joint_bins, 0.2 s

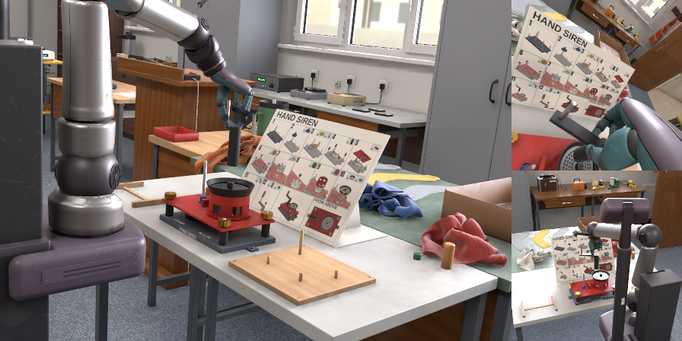R joints -41 -3 -16 106 -35 55 62, 467 102 254, 0 -1 -100, 92 -39 0, 6, tips 15 32 124, 15 61 125, 7 45 63, -10 43 56, -22 41 51. Torso joints 590. Base. Camera -405 -1067 489, 61 75 -23, 78 -61 8

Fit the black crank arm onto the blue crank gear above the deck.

122 126 135 128 136 124 110 0 128 128 128 128 128 128 128 128 128 128 128 128 128 128 128 128 128 128 128
